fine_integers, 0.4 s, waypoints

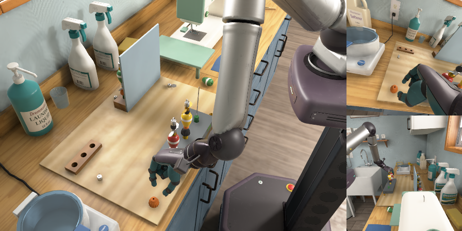R 458 374 944, 17 30 -94, 87 -50 0, 13, tips 15 27 124, 15 67 126, 6 43 74, -10 40 66, -21 39 60. Base. Camera 338 780 1608, 15 -70 -70, -98 -22 0
45835,37413,94393,-25395,-14672,-4514,1294,1483,2724,12400,1523,6689,12591,618,4347,7394,-1006,4012,6586,-2116,3936,5972,0,0,0

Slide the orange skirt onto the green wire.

46361,37979,93382,-25401,-14674,-4494,1839,1483,2324,12400,1523,6989,12491,605,4361,7389,-1011,4006,6577,-2171,3919,5899,-10,8,-1
